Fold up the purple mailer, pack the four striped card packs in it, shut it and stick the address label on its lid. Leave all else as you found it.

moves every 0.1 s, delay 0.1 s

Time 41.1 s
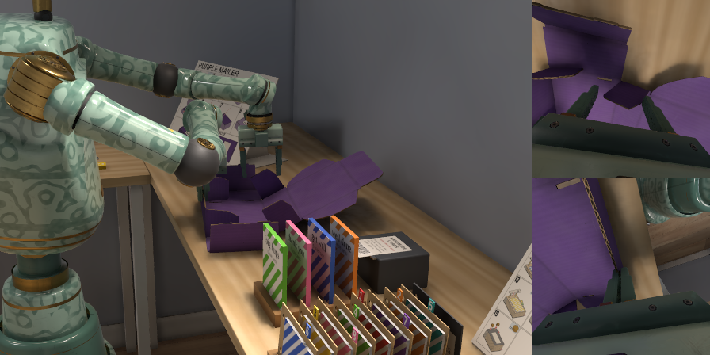C518 R460648663497598521401500487002e465598580 L492642695504600500599496512077e429586732

L471503497
L471509497
L474514498500501504500
L478517499500501504489
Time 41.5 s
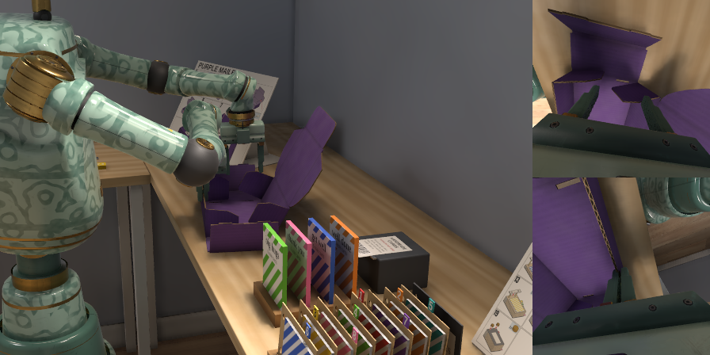C518 R460648663498598521401500487002e465598580 L481641693505600500599496511074e423586739

R501506500 L487519501
R501504500499501500523 L496517503
R501503500
hold
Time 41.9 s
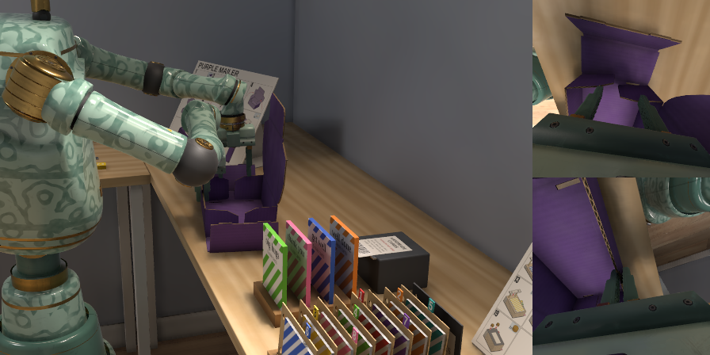C518 R460649662498598521401501488025e465598580 L478643693504600499599496511063e421588740

R501501501499500501500
R502499501499500501506
R503489500
R504479498500502500514
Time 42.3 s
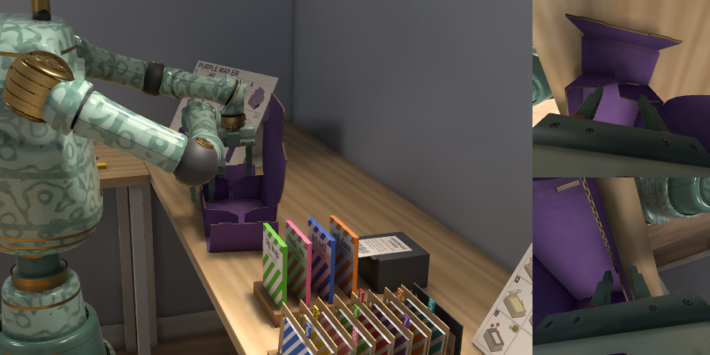C518 R460647662498598520401500488031e466597580 L478643693504600499599497510062e421588740

R508473492500507501500
R513474484499515502512
R518483476497524504500
R520494470496531505512
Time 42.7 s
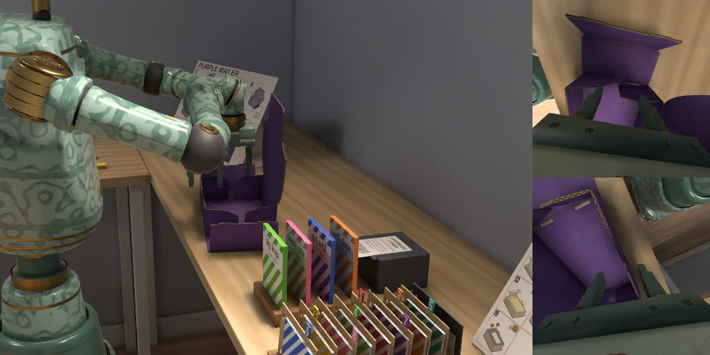C518 R464636655500598519401498510057e470589574 L478643693503600499599497510062e421587740

R522499467496535505500
R522500466496536505512 L502515504501499503500
R522500466496536505500e500491473
R522500466496536505512
